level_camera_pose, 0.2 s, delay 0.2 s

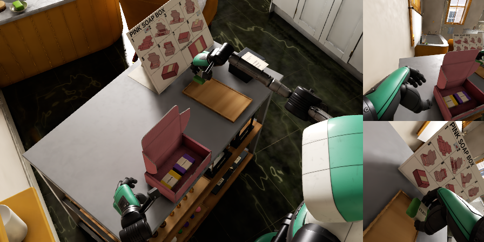R 79 1075 1036, 12 98 16, -80 0 60, 45, tips 16 16 124, 21 76 126, 4 76 125, -13 72 121, -28 88 110. L -132 975 461, 32 76 56, 80 9 -59, 47, tips 15 -16 125, 21 -78 125, 4 -78 126, -12 -78 122, -27 -80 109. Base. Camera 1904, -1 81 59, 100 1 0
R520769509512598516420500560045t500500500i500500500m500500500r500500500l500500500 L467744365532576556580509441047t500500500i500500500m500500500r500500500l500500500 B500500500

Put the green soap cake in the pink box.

R522767490512598516420500560030t500517497i500490498m500494499r500499499l500501500 L467744365532576556580510441046m500501500l499500500
